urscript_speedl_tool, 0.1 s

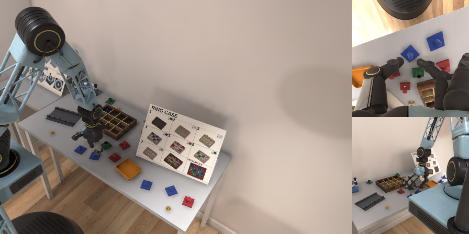R -307 1118 987, -3 100 5, -61 -6 79, 33, tips 0 -29 176, 30 125 157, 0 27 178, -30 124 157. Camera 1987, 7 65 75, 99 -11 0

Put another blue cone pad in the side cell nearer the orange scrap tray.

speedl(in_tool([-0.001, 0.002, 0.026, 0.00, 0.00, 0.00]), a=5)
rq_move(200)
set_thumb([0.000, 0.011, 0.000])
set_index([0.000, 0.000, 0.000])
set_middle([0.000, 0.000, 0.000])
set_ring([0.000, 0.000, 0.000])
